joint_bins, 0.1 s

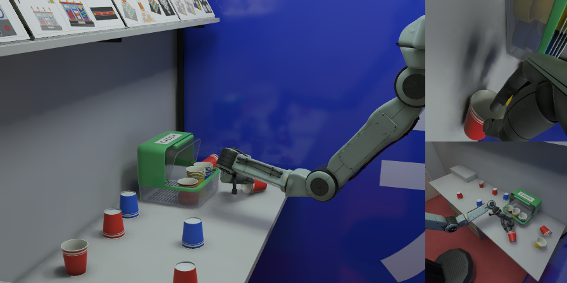R joints 2 32 67 -57 -76 -16, 701 -236 60, -34 -84 -41, 93 -25 -27, 4, tips 20 39 148, 21 72 150, 8 52 90, -13 48 79. Torso joints 652. Base. Camera -157 1530 742, 48 -84 -26, -87 -50 1

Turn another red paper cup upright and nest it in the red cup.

129 127 129 128 129 127 0 128 128 128 128 127 128 128 128 128 128 128 128 128 128 128 128
